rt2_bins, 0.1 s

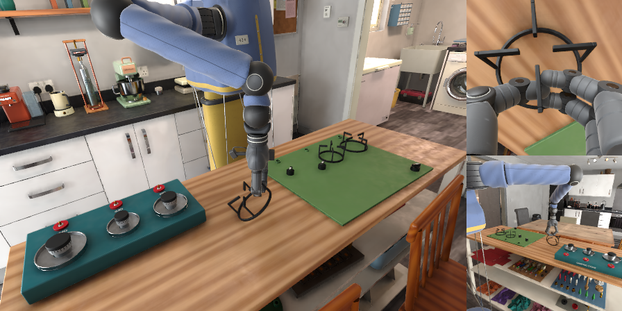R 738 -423 85, -1 0 -100, -73 68 0, 0, tips 0 -5 155, 15 4 157, -15 4 158. Base. Camera 1282 -838 584, -76 46 -47, 55 83 -7

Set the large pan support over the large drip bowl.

0 129 131 125 128 128 128 255 128 123 132 128 133 131 128 132 131 128 128 128
